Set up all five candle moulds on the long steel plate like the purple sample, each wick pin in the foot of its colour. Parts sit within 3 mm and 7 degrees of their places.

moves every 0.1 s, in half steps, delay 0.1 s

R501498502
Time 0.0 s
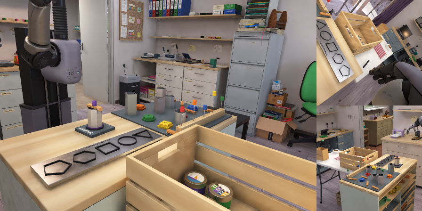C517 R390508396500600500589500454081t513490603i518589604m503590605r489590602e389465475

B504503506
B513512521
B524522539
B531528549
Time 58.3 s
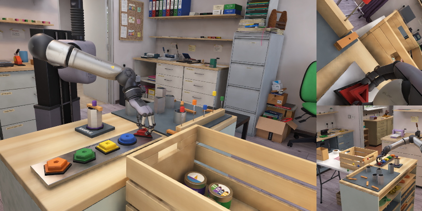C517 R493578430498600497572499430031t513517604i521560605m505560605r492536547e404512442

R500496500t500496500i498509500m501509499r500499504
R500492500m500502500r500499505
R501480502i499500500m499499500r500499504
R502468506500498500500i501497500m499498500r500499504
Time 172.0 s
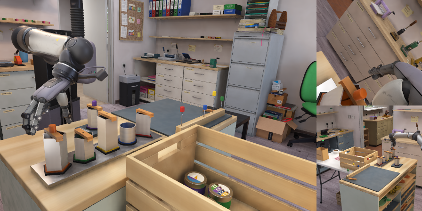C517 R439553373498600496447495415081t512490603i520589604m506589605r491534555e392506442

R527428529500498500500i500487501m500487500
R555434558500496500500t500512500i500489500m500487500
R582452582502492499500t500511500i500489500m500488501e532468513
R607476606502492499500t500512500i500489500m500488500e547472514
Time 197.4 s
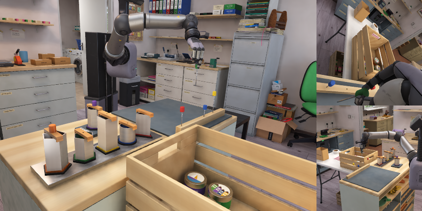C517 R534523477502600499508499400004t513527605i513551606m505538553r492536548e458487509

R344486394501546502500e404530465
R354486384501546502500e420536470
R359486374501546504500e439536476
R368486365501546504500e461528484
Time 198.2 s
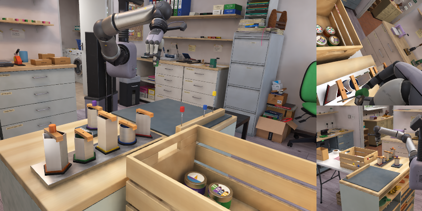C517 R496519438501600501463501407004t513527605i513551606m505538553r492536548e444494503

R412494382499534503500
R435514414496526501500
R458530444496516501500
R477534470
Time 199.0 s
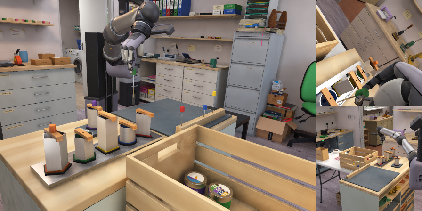C517 R483525420500600500447500415004t513527605i513551606m505538553r492536548e453498502

hold
hold
hold
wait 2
B500499500
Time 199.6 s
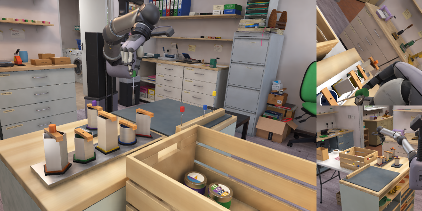C517 R483526420500600500447500415004t513527605i513551606m505538553r492536548e452498502

B497492500
B491480500
B485467501
B480456501
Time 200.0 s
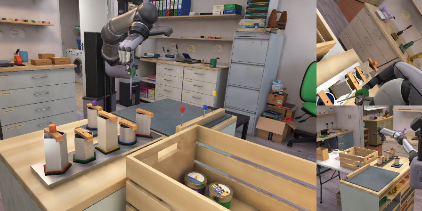C517 R478525415500600500447500415004t513527605i513551606m505538553r492536548e447498496

B477448500
B476445500
B477447500
B480453501
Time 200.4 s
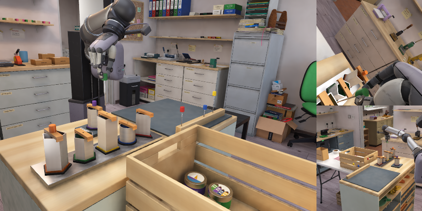C517 R459526393500600500447501415004t513527605i513551606m505538553r492536548e431498478

B484462501
B489475500
B495489500
hold
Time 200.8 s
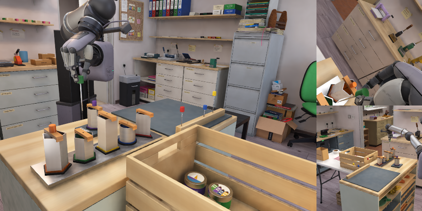C517 R452526386501600500448501415004t513527605i513551606m505538553r492536548e422498468

hold
hold
hold
hold
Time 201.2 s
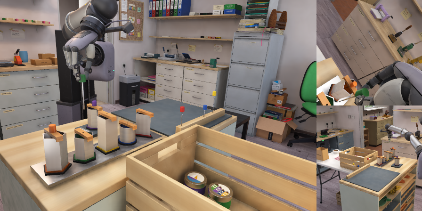C517 R453526387500600500448500415004t513527605i513551606m505538553r492536548e423498468

hold
hold
hold
hold
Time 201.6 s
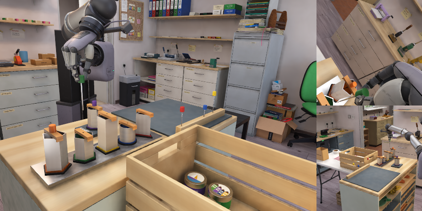C517 R453526387500600500448500415004t513527605i513551606m505538553r492536548e422498468

R499512504498500501500
R498528507
R498548507496500501500
R497560505
R499554504
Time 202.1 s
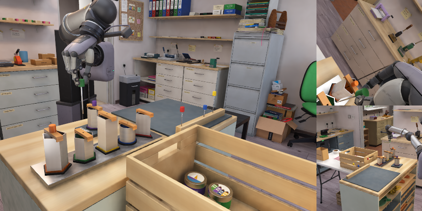C517 R453530387500600499447499415004t513527605i513551606m505538553r492536548e418499467

R499540503t502511497i502489496r500501499
R499526504
R499516504
hold
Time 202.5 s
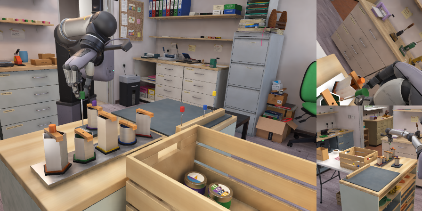C517 R453537387499600498448498415004t514527605i513550606m505538553r492536547e416501466

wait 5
R501498502
hold
hold
R501498504
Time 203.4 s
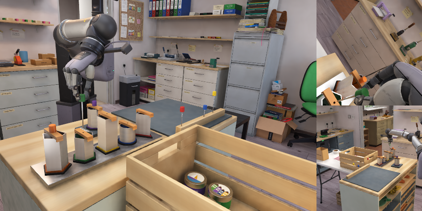C517 R453538387500600498448498415004t514527605i513550606m505538553r492537547e416502466

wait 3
R498506501502502499500
R498512501
R498516501502500499500
R498514501502500499500
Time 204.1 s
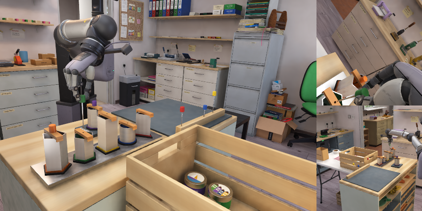C517 R453540387500600499447499415004t514527605i513550606m505538553r492537547e416502466

R498510501
R499506503
R499504503
R499504504
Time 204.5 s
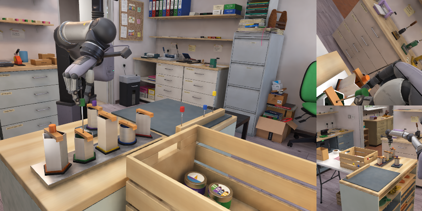C517 R453541387500600500447500415004t514527605i513550606m505538553r492537547e416503466

R499506503
R499506503
hold
hold
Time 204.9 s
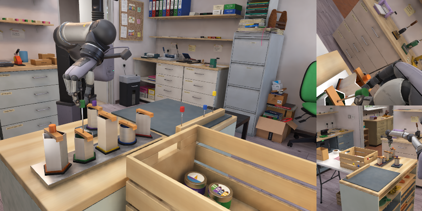C517 R453543387500600500447500415004t514527605i513550606m505538553r492537547e415503465

hold
hold
R501506504
R501514504
R501524504
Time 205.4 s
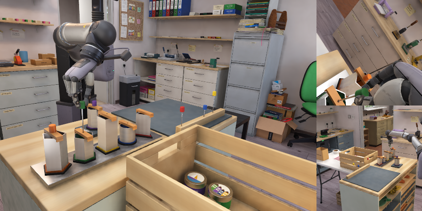C517 R453544387500600500447500415004t514527605i513550606m505538553r492537547e415503465

R499534503
R499544503
R499552503
R501554502
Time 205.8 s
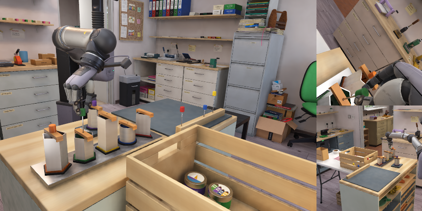C517 R453551387500600500447500415004t514527605i513550606m505538553r492537547e414505465

R501550504
R499542503
R499532503t500508498i501492498
R499526503t500503499i500497499e500518494
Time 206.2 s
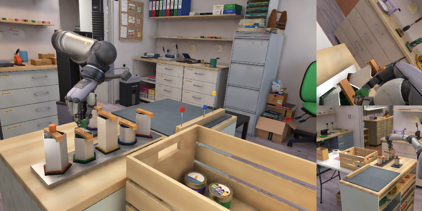C517 R453558387500600500447500415005t514527605i513550606m505538553r492537547e414507464

R499520503t500499500i500501500e501512496
R499514503t500498500i500502500e501510496
Re501504497
hold
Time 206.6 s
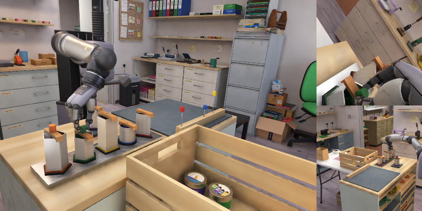C517 R453561387500600500447500415008t513525605i513553606m505538553r492537547e414509464

hold
hold
R501496504t501497500i500503500
Rt500494500i500507500m500498503r500499504
R501494504m500499503r500497505
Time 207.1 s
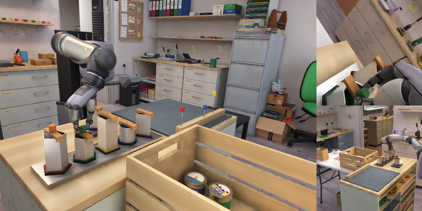C517 R453561387500600500447500415012t514522605i513556606m505537554r492536548e414509464

R501492502t499497500m500499506r500498505
R499482503m500500505r500499504
R501466502m500500505r500500504
R504440507500498500500i500499499m500500502
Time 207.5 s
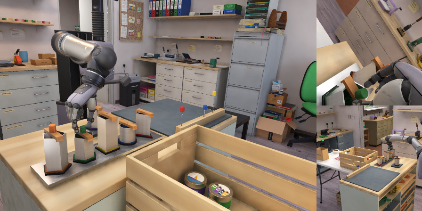C517 R453558387500600500447500415016t513519605i513560606m505536561r492534554e414508464

R513416515501494502500m500500502
R535414530501484502500
R559426552500472500500
R590452575500456500500e485484505
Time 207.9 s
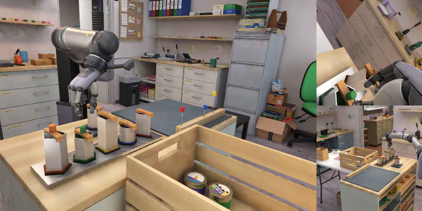C517 R459546392500600500455500411016t513519605i513559605m505536562r492534555e414504465

R613474593500444500500
R630490606500436500500
R641498613500430500500
R644500616500428500500
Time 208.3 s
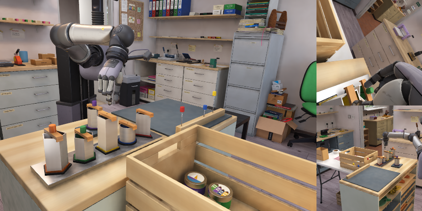C517 R476544405499600500483500401016t513519605i513559605m505536562r492534555e413501466

R645502618500428500500e539480510
R645502618502428499500e546482512
R645504620502428499500
R645504620502428499500
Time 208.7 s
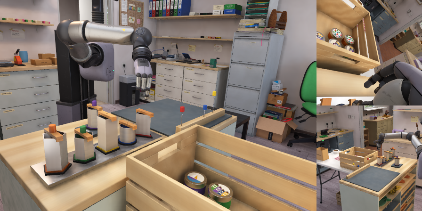C517 R499544424499600499522500403016t513519605i513559605m505536562r492534555e420498468

R645502620500428500500
R645502618500428500500
R645502618500430500500e589498532
R645502618502430499500e594510534
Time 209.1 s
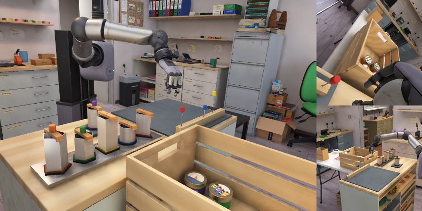C517 R521545442498600499558500418016t513519605i513559605m505536562r492534555e433495473

R645504618502430499500
R639504614501432497500
R628510607499436498500
R606528589499446498500
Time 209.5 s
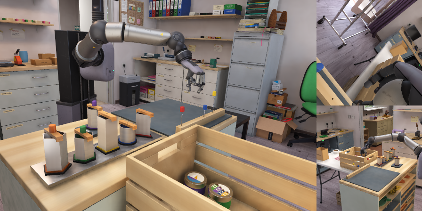C517 R543545460499600499584501445016t513519605i513559605m505536562r492534555e449498480

R582550568499458498500
R552560544502474499500
R527560525502486499500
R510544511
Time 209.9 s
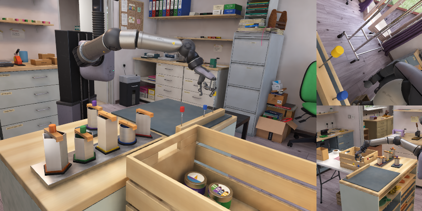C517 R554554468499600499592501461016t513519605i513559605m505536562r492534555e458504484

R502528506
hold
R499506503
hold
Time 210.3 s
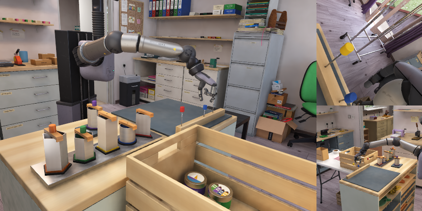C517 R555558469499600499593501462016t513519605i513559605m505536562r492534555e459505484

hold
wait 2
R497506505
R497516505497500499500
R497528505e497514492
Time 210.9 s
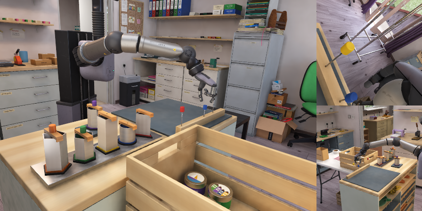C517 R555558469499600499593501462016t513519605i513559605m505536562r492534555e459506484

R497534505
R497530503500498500500
R497520503t500506499i500498500
R497512503i500497500
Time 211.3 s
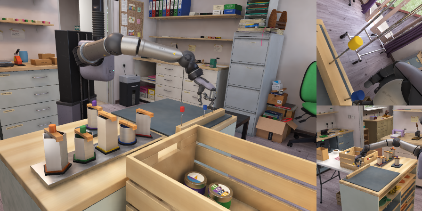C517 R554564469499600499593500463015t513520605i513558605m505536562r492534555e459508483

R499506503t500506500
Ri500497500
Rt500503500i500497500
Rt500505500i500497501
